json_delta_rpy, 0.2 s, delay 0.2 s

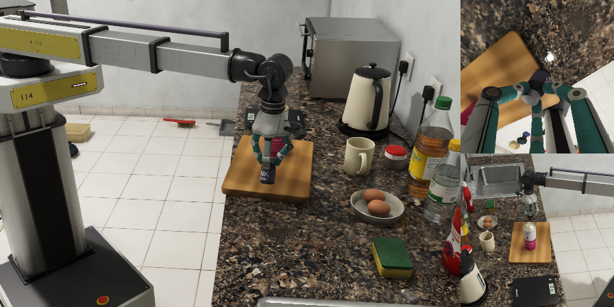R 779 336 109, -3 1 -100, -42 -91 1, 26, tips 0 -23 146, 16 9 145, -19 10 147. Camera 1452 -389 665, -66 58 -47, 66 75 1

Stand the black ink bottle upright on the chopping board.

{"arm": {"position": {"x": -17.3, "y": 21.6, "z": 10.9}, "rotation": {"roll": 6.5, "pitch": 5.1, "yaw": 0.8}, "grip": 0.08}}
